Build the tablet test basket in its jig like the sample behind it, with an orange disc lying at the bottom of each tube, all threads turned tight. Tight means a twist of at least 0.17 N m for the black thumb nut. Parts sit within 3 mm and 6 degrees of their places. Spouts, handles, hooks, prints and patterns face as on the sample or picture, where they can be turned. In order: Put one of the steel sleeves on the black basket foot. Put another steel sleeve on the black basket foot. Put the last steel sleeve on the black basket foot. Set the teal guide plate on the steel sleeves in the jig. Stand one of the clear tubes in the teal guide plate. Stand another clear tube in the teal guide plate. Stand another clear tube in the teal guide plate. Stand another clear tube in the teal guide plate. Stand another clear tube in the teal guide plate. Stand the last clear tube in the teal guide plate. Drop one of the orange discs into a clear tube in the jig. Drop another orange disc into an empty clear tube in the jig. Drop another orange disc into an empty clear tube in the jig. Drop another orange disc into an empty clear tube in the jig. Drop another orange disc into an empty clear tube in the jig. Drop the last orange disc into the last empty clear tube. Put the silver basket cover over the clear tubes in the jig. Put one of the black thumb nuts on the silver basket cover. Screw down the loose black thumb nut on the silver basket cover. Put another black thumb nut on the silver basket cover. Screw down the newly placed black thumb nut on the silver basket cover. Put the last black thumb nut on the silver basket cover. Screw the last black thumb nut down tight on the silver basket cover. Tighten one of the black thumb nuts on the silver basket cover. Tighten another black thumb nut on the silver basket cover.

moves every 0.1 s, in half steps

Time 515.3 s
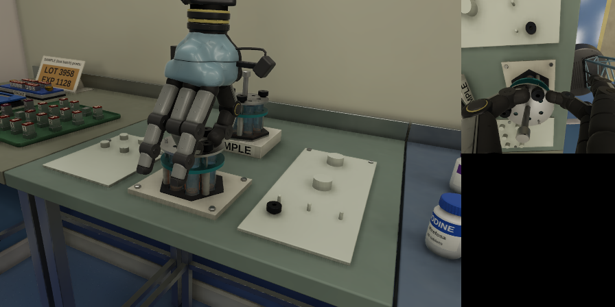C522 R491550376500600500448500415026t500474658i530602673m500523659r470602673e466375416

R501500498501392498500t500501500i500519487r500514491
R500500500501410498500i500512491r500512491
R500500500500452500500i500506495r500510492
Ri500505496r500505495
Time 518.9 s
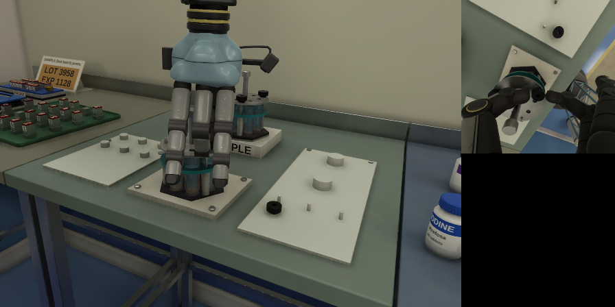C522 R491550376500600500503500400026t500474657i530613666m500523660r470616665e453383425

R501500498500476500500i500512491r500509493
Ri500509493
Rr500507494
Rt500502500i500503497m500499500r500505495
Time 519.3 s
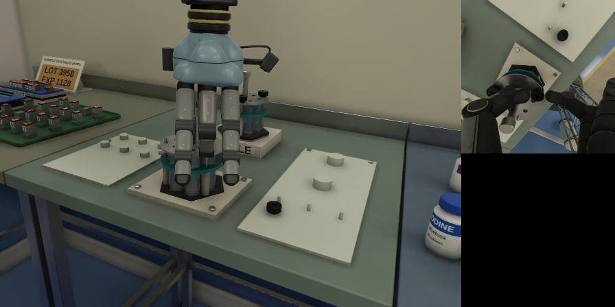C522 R491550376500600500508500400026t500474658i530624658m500523660r470621660e451385426

R499500502498504499500t500505500m500495500
Rt500505500
R500500500500506500500t500504500m500495500
R498500499500510500500t500500499i500503497m500498499
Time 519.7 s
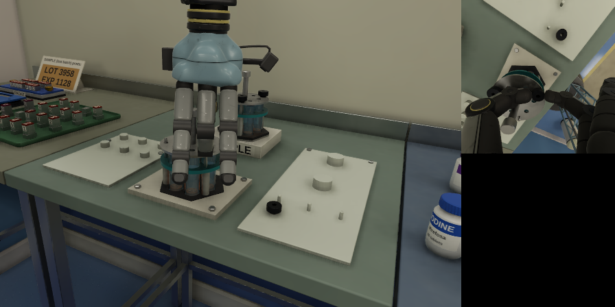C522 R491550376500600500504500400020t500477658i530621660m500520660r470620661e451384426

R500500500500544500500t500503497i500501499m500493496r500502498e529482484
R500500500500582500500t500506496i500497502m500488494r500498501
R500500500501604498500t500507496i500494505m500487493r500495504
R500498500500610500500t500508497i500493505m500487494r500494504
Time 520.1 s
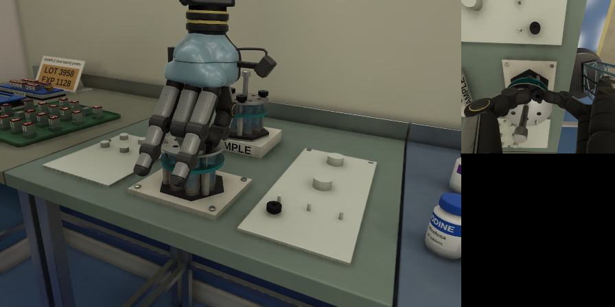C522 R491550376500600500446500416018t500478657i530614666m500519659r470613667e462378419

R499498502500610500500i500495504r500496503
R502498501500610500500i500496503r500498501
R500498500500612500500i500494504
R500500500500608500500i500497502r500501499
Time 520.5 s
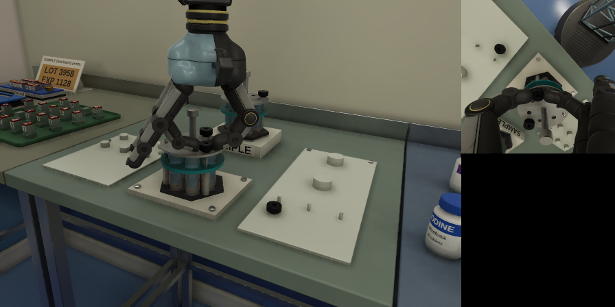C522 R491550376501600500401501484017t500478657i530608670m500519659r470605672e479369404

R500500500502572501500
R500498500501528503500i500499501
hold
R500500500500500500500
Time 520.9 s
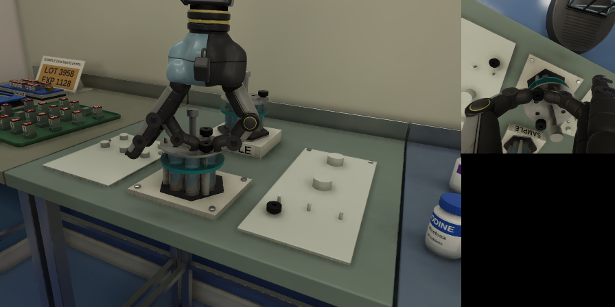C522 R491550376500600500400500507017t500478657i530607671m500519660r470604673e486367397

Ri500501499r500504497
hold
Rt500506497i500501499m500489495
R500500500500498500500t500503499m500495498r500503498
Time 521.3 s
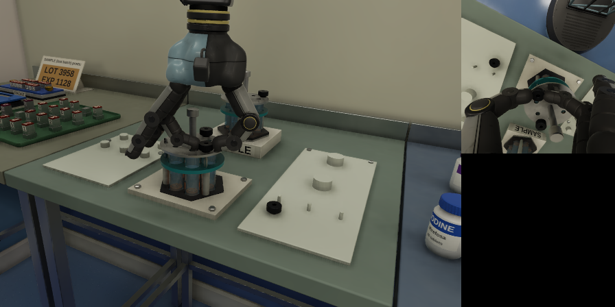C522 R491550376500600500400500507018t500478657i530607670m500519660r470602674e485367398

R500500500500496500500t500499500i500499501m500499500r500502499
R500500500500494500500m500501500
R500500500500492500500t500499500
R498500499500460500500t500499500m500501500
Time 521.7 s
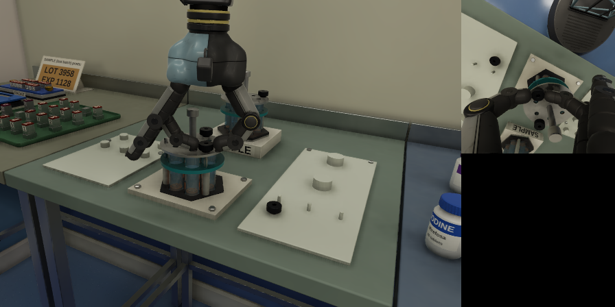C522 R491550376500600500400500499021t500477658i530607671m500521660r470604673e485367399

R498500499500418500500t500498500i500502499m500502500r500503498
R497500501500394500500t500497500m500503500
R499500502500388500500m500502499
R500500500500388500500i500504497r500506496
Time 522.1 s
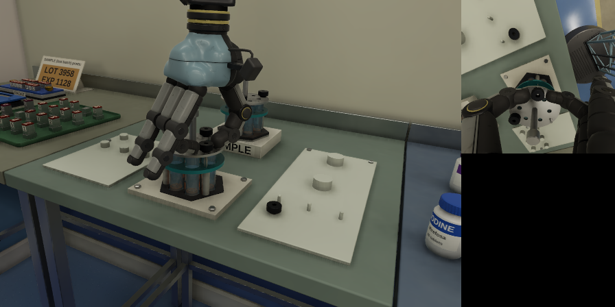C522 R491550376499600500430500429026t500474658i530607671m500523660r470604673e472372411

R501500498501388498500i500510492r500508495
R501500498501392498500t500500501i500509494r500514490
R500498500500398500500i500509494r500510493
R500498500500426500500t500501500i500512490m500500501r500507495
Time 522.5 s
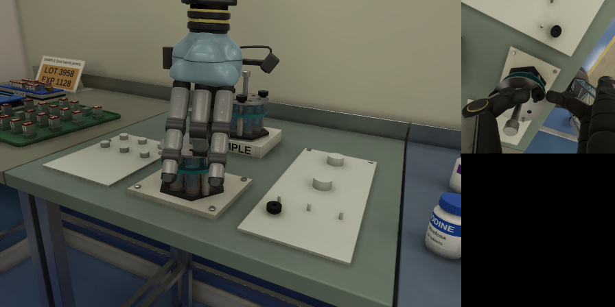C522 R491550376499600500500500400026t500474658i530616665m500523659r470616664e453383425

R500500500501466498500i500510492r500506495
Ri500508493r500506495
Ri500505496
Ri500503497r500506495
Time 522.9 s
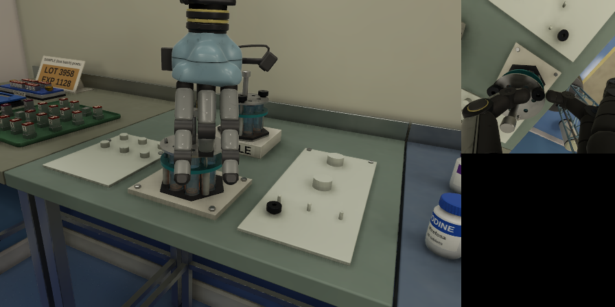C522 R491550376500600500508500400026t500474658i530624657m500524660r470622660e449386427

R501500498500502500500t500504500i500501499m500496500
R501500498500504500500t500505500m500495500
R500500500500506500500m500495500
R500500500500506500500t500499500m500499500
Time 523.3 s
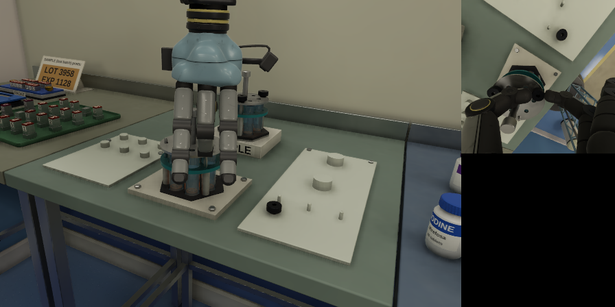C522 R491550376500600500505500400020t500477658i530623659m500521661r470623658e450385426

R500500500500530500500t500502498i500501499m500494497r500500499
R500502500500568500500t500505496i500497503m500489494r500496503
R500500500500596500500t500508496i500493506m500486493r500493506e576450454
R500500500500608500500i500491507m500488494r500493506
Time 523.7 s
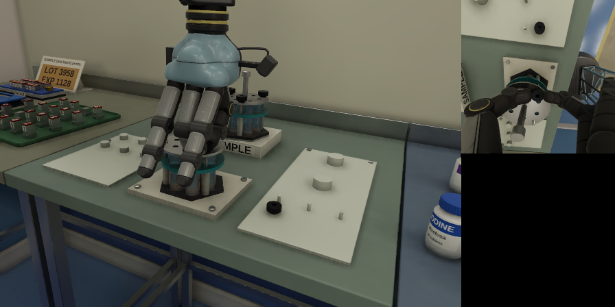C522 R491550376501600500453501412018t500478657i530618663m500519659r470615665e460379421

R500498500500610500500t500508497i500491507m500487494r500494504
R500498500499610502500i500493505r500495504
R500500500499612502500i500494504r500495503
R500500500500612500500i500497502r500494504
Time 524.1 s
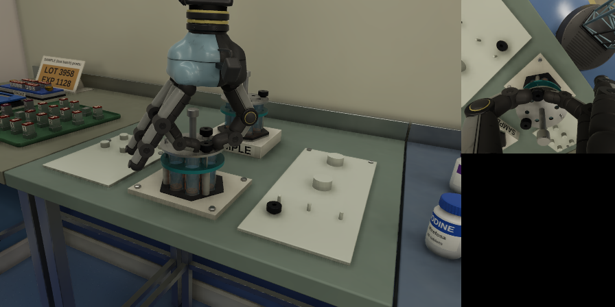C522 R491550376500600500403500476017t500478657i530609670m500519660r470608670e478370406

R500498500500590500500i500496502
R500498500502546501500i500496502r500496503
R500500500
Ri500495503r500500499
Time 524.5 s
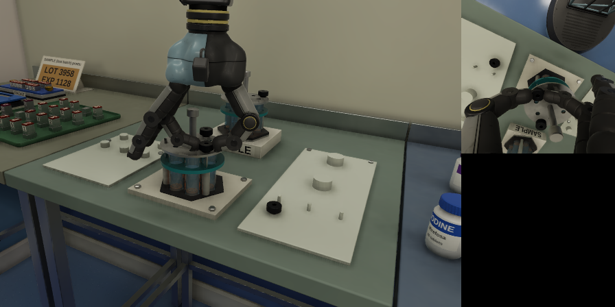C522 R491550376500600501400500507017t500478657i530605672m500519660r470605673e485367399

Ri500494503r500503498
Rt500504498i500498501m500493497r500502499
R500500500499496502500t500501500i500503498m500499500r500502499
Rt500499500m500501500
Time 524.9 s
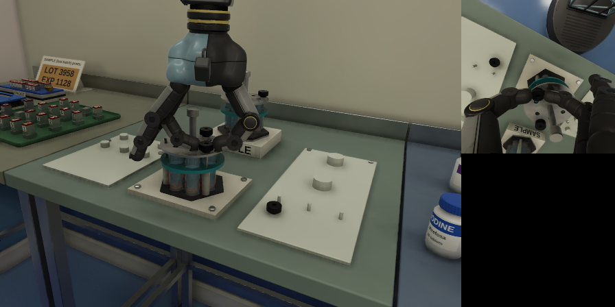C522 R491550376500600500400500505019t500477658i530603673m500520661r470605672e486367398

R500500500500496500500
R498500499500474500500t500499500
R498500499500432500500t500498500m500500499
R500500500500400500500t500497500m500502500
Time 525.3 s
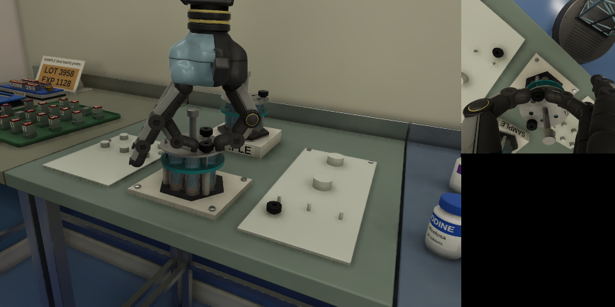C522 R491550376500600500402500482022t500476658i530604672m500521660r470605672e482368401

R499500502500390500500t500496499m500502499
R498500499501390498500t500498500
R499500497501390498500t500499500i500503499r500502498
R500500500500390500500t500501500i500511493m500501500r500511492
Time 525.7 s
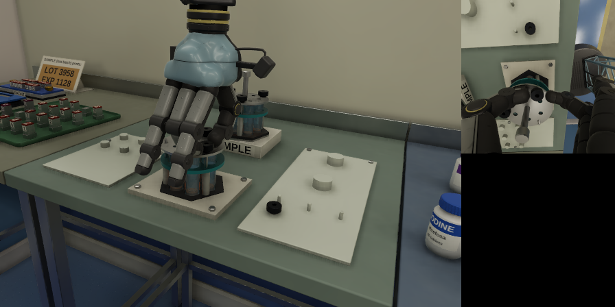C522 R491550376500600500448500415026t500473657i530606671m500523659r470605673e464377418

R502500501500394500500i500514490
R501500498501412498500r500519486e420550547
R501500498501450498500i500510492
Rt500500501i500507494
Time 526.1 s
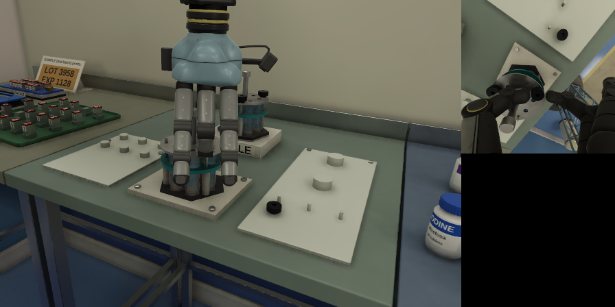C522 R491550376500600500507500400026t500474657i530620661m500523660r470618663e449386427

Rr500505496
Rr500504496
Rt500503500m500498500
R497500501500502500500t500505500m500496501
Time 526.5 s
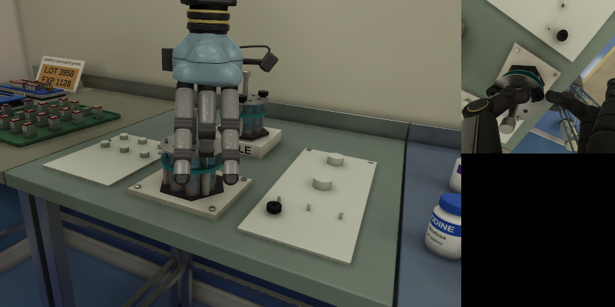C522 R491550376500600500507500400024t500475658i530624657m500523660r470624658e449386427

R500500500500504500500t500505500
R500500500500506500500t500499500m500495500
R500500500500518500500t500500499m500498499
R500500500500554500500t500503498i500496503m500494497r500496504
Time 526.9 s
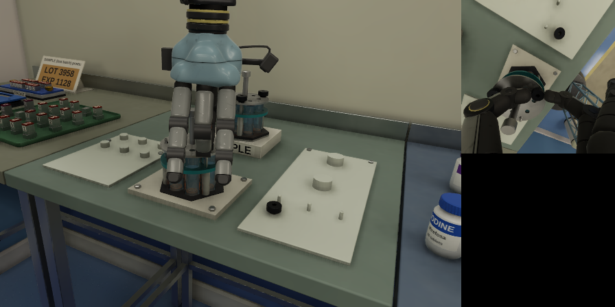C522 R491550376500600500495500400021t500476658i530624657m500520660r470624657e450385426

R500500500500586500500t500507496i500493506m500489494r500493506e569456460
R500500500500604500500t500508496i500492506m500487493r500493506
R500500500500610500500t500508497i500492506m500487494r500492506
R500498500500610500500t500508497i500492506r500492506
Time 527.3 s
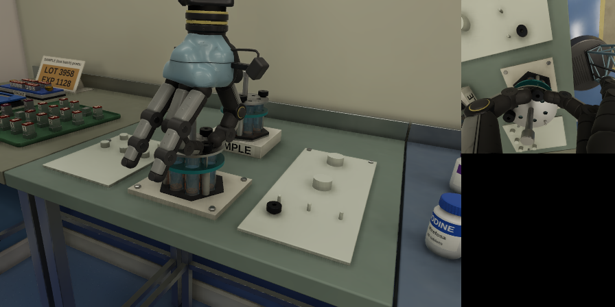C522 R491550376501600500426501432017t500478657i530615665m500518659r470616664e467375416

R500498500499610502500i500492505r500492506
R500498500499610502500i500492505r500492505
R500498500500604500500i500492505r500492505
R500500500500564500500i500492505r500492505
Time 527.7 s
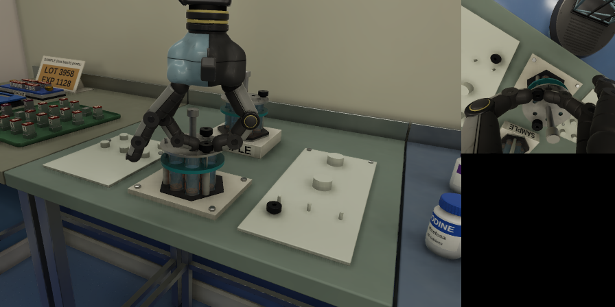C522 R491550376501600500400501497017t500478657i530607670m500519660r470607670e483368401

R500500500502522501500i500492505r500492505
Ri500491504r500494503
hold
Rt500506497i500498501m500490495r500499500
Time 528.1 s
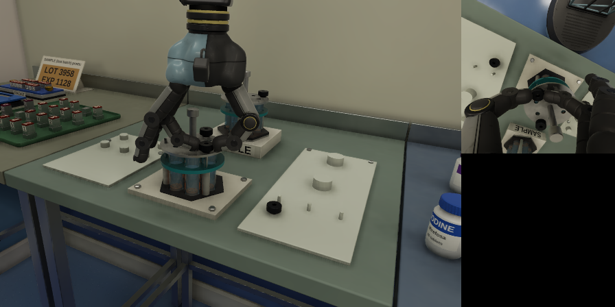C522 R491550376500600501400500507017t500478657i530595676m500519660r470599675e485368399

R500498500499498502500t500502499i500503499m500496498r500502499
R500498500499496502500t500499500i500504498m500500501
R498500499500494500500i500503499m500501500
R498500499500488500500t500499500
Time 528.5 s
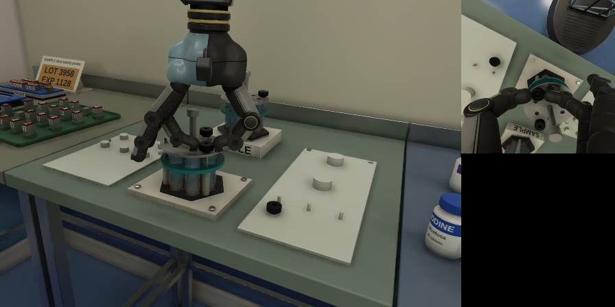C522 R491550376500600500400500503021t500476658i530600674m500520661r470601674e485367398

R498500499500452500500t500499500m500501499
R501500498500410500500t500497500m500503500
R499500502500390500500
R498500504501388498500t500497500m500502500
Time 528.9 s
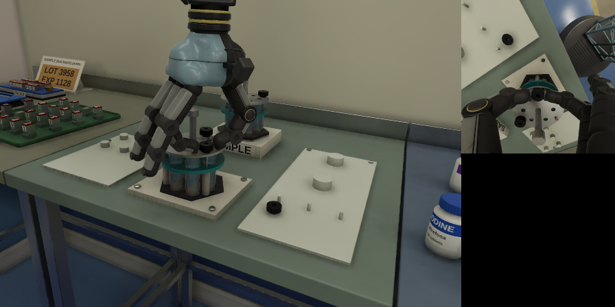C522 R491550376499600500413500450025t500474658i530600674m500523660r470601674e476371408

R498500499501390498500t500499500i500510494r500510494
R501500498500390500500t500501500i500515490r500516490
R501500498500394500500i500516489r500516489e407554561
R500500500501400498500i500515489r500513490
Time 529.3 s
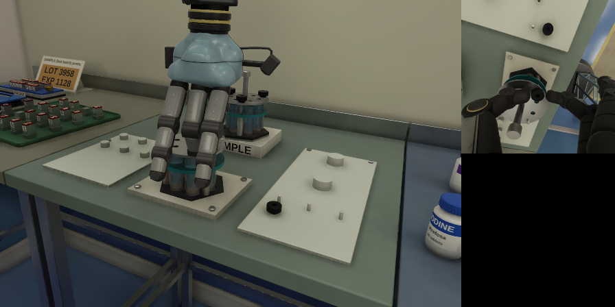C522 R491550376499600500487500401026t500474657i530615664m500523660r470616664e456382423

R500500500501434498500i500510492r500509492
R500500500500474500500i500506495r500506495
R503500499500496500500i500503497r500504497
hold
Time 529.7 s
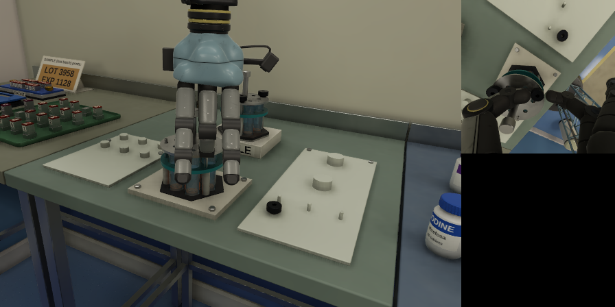C522 R491550376500600500508500400026t500475657i530623658m500523660r470625657e448386427

Rm500499500
R498500499500502500500t500504501i500501499m500495500
R501500498500504500500
R501500498500506500500t500504500m500495500
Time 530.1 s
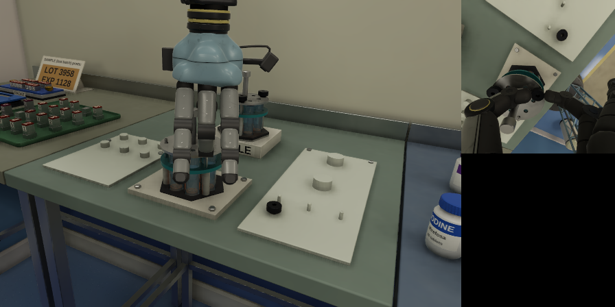C522 R491550376500600500506500400021t500476658i530624657m500520661r470625657e449386427

R500500500500508500500t500500499m500498499
R500500500500538500500t500503497i500497503m500493496r500498502
R500502500500576500500t500506496i500494505m500489493r500494505e556462469
R500500500500600500500t500508496i500493506m500487493r500491508
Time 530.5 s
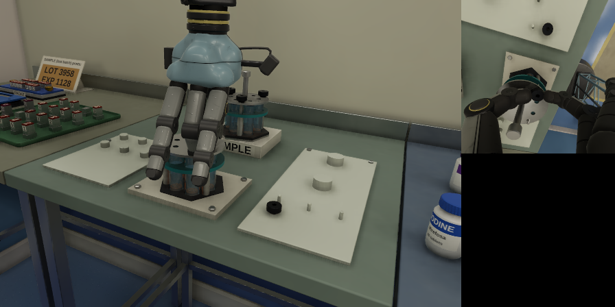C522 R491550376500600500468500405018t500478657i530621660m500519659r470621660e455382424

R499498502500608500500t500507497i500492506r500492507
R499498502500610500500t500507497i500492506m500487494r500492506
R500500500500610500500i500492506r500492506
R500500500499610502500i500492505
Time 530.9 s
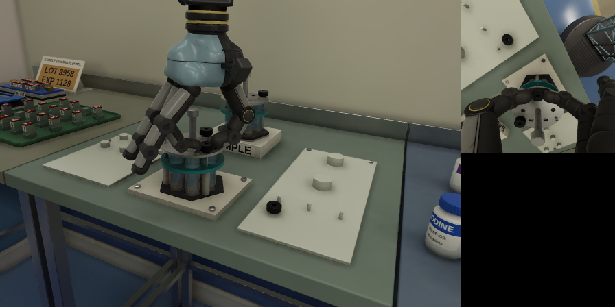C522 R491550376501600500413501451017t500478657i530613666m500518659r470610669e473372411

R500498500499610502500i500492505r500498501
R500498500500582500500i500492505
R500498500500538500500t500507497i500492505
Ri500492504r500497502
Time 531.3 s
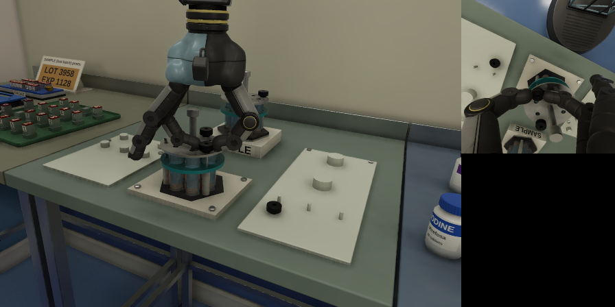C522 R491550376501600500400501508017t500478657i530602673m500518659r470608670e483368400

Ri500493504r500495503
Ri500495502m500488494
Rt500503499i500499500m500494498r500499500
R500500500500496500500t500499500i500504498m500499500r500504498
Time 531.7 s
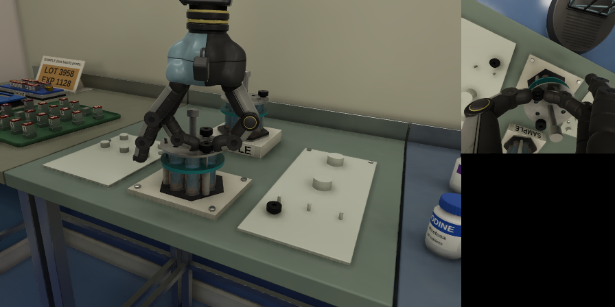C522 R491550376500600500400500506018t500478657i530597675m500519660r470603673e484368400

R500500500500494500500m500500499
R500500500500494500500t500499500i500503499m500500499
R500500500500468500500m500500499
R498500499500424500500t500498500m500501500
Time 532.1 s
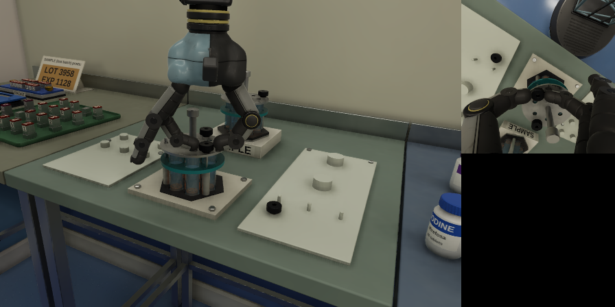C522 R491550376500600500401500487021t500476657i530601674m500521660r470608670e482368402

R498500499500396500500t500497500m500502500r500501499
R499500502500388500500t500497500
R500500500500390500500i500503498m500502500r500502498
R501500498500390500500t500500501i500513492r500506496
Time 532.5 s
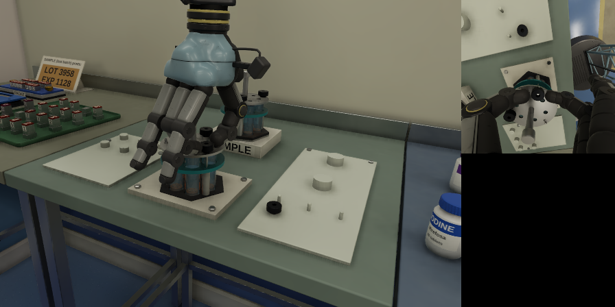C522 R491550376500600500434500425025t500474657i530601673m500522660r470605672e465376417

R501500498500392500500i500516490r500515489
R500500500500396500500t500501500i500516489r500513490
R500500500501418498500i500512491r500508494
R501500498501458498500i500508493r500505496
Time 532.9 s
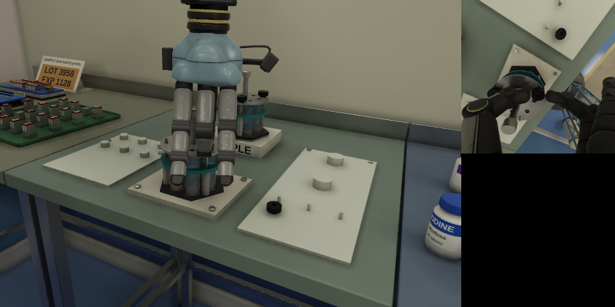C522 R491550376500600500503500400026t500474658i530619661m500523660r470614666e449386427

Rr500505496
Ri500502498r500505496
Rr500505496
Rt500503500i500501499m500497500r500507494
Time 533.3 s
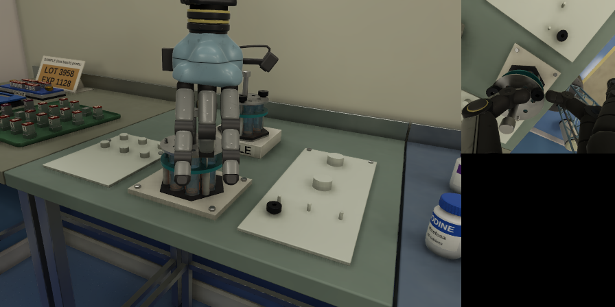C522 R491550376500600500507500400026t500474658i530624657m500523660r470620661e448387428

R499500502500504500500t500505500m500495500
R500500500m500495500
R500500500500504500500t500499500m500499500
R500500500500524500500t500501499i500499501m500496498e514492493
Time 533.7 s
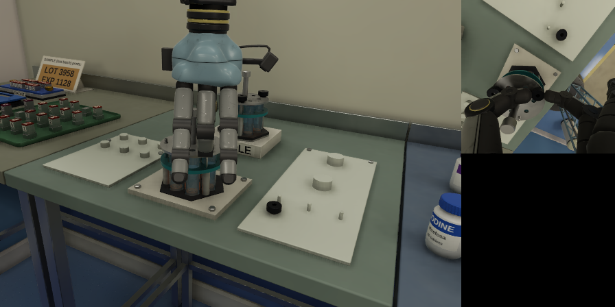C522 R491550376500600500505500400020t500477658i530624657m500520661r470624658e448386427

R500500500500562500500t500504497i500495504m500491495r500496503
R500500500500592500500t500508496i500493506m500487493r500492507
R500500500500606500500i500492506r500492506
R500498500500610500500t500508497i500492506m500487494r500492506
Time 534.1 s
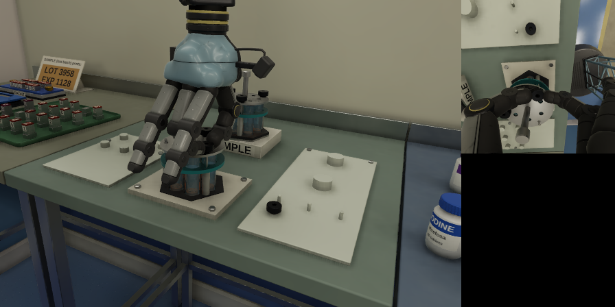C522 R491550376501600500439501421017t500478657i530617663m500519659r470616664e461378420

R500498500500610500500i500492506r500492506
R500498500499610502500i500492505r500492505
R500500500499612502500i500492505r500492505
R500500500500598500500i500492505r500492505
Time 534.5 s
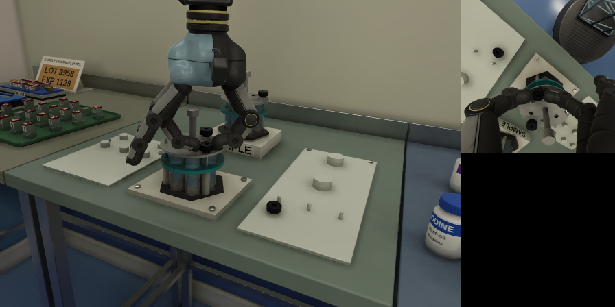C522 R491550376501600500400500492017t500478657i530607669m500519660r470607670e479369404

R500498500500556500500i500492505r500492505
Ri500492504r500493504
Ri500491504r500496502
hold
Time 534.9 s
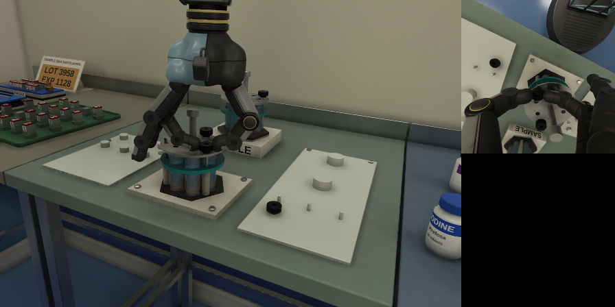C522 R491550376500600500400500507017t500478657i530597675m500519660r470599675e483368400

Rt500505498i500498501m500491496
R500500500502498501500t500501499i500503499m500498499r500501500
R500500500502496501500t500499500i500504498m500501500
R498500499500494500500
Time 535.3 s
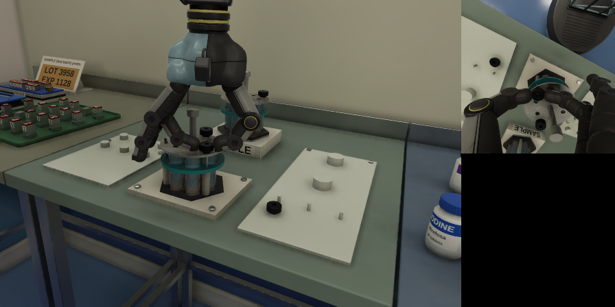C522 R491550376500600500400500505020t500477657i530599674m500520660r470601674e484368400

R498500499500480500500t500499500i500502499
R498500499500442500500t500499500m500500499
R500500500500406500500t500497500m500502500
R499500502500390500500t500497500m500503500
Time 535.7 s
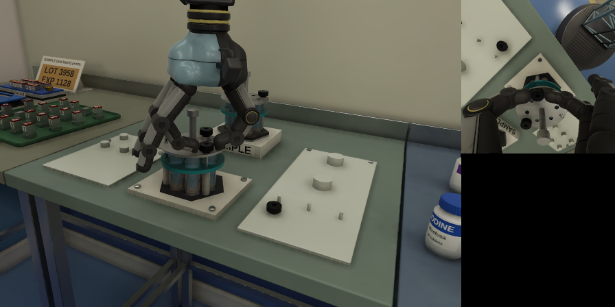C522 R491550376500600500410500456023t500475657i530600673m500522660r470600675e477370407

R499500502500388500500m500502500
R501500498500392500500t500499500i500507497r500507496
R501500498501394498500i500515491r500511493e405558566
R500500500501396498500t500501501i500518488r500512492
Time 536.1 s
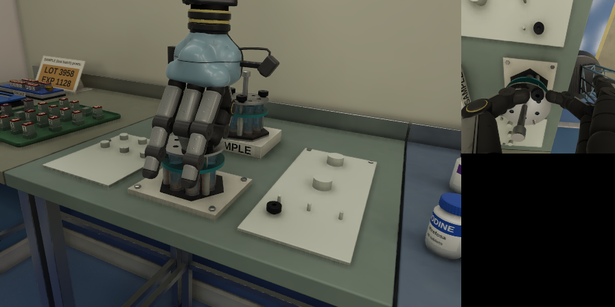C522 R491550376500600500470500404026t500474657i530610668m500523660r470608670e458380422

R500500500501404498500i500515489r500511492
R500500500500438500500i500510492r500511491e445536529
Ri500506495r500511491
hold
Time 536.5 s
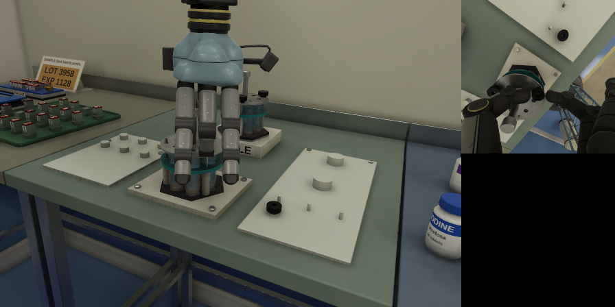C522 R491550376500600500508500400025t500475658i530622659m500523660r470619661e446388428

Rr500505496
Rt500501500i500501499m500499500
Rt500505500i500501499m500495500r500501499
R500500500500504500500
R500500500500506500500t500505500m500495500
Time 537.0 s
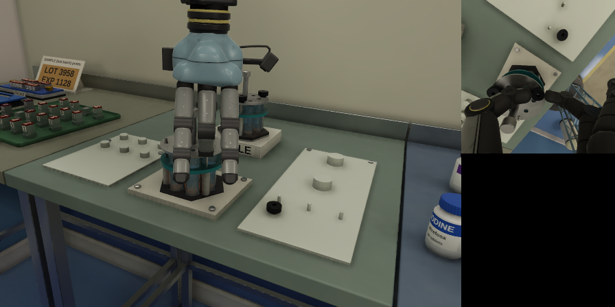C522 R491550376500600500506500400020t500477658i530624657m500521660r470624657e447388428

R500500500500510500500t500501498i500499501m500496498r500499501
R498500499500540500500t500504497i500494505m500491495r500493506
R498502499500578500500t500507495i500493506m500487492
R503500499500600500500i500492506m500488493r500492506
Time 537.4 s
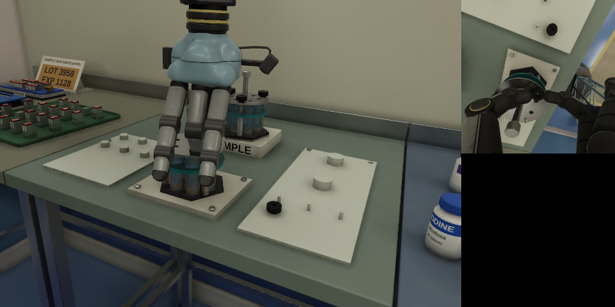C522 R491550376500600500475500403018t500478657i530620661m500519659r470620661e454383424

R503498499500604500500t500508496i500492506m500487494r500492506
R500498500500606500500i500492506r500492506
R500500500500610500500t500507497i500492505r500492505
R500500500499612502500i500492505m500488495r500492505
